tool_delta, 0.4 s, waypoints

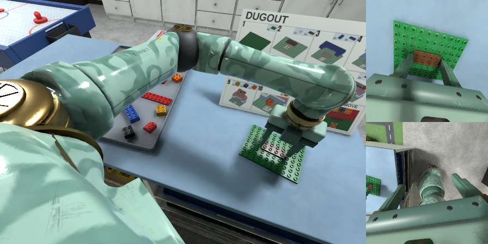R 360 149 -193, 0 100 0, 2 0 -100, 110. L 264 413 246, 1 100 1, 84 0 -54, 63. Base. Head 50 51. Camera 445, 0 78 63, 100 0 0

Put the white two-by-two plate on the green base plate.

R500500500 L518341484500500547467 B500500500
